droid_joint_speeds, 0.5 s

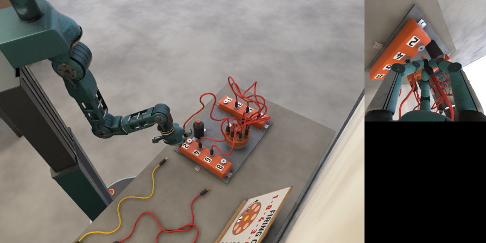R joints 28 -5 119 -8 -104 -70, 403 -105 140, 57 25 -78, 53 61 59, 12, tips 0 -12 153, 15 9 152, -12 7 150. Torso joints 814. Base. Camera 149 -841 1180, 20 61 -77, 91 -40 -8

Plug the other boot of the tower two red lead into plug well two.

[-0.06, 0.06, -0.16, 0.02, 0.08, 0.01, 1.00, 0.000, 0.000, 0.000, 0.000, 0.000, 0.000, 0.000, 0.000, 0.000, 0.000, 0.000, 0.000, 0.000]
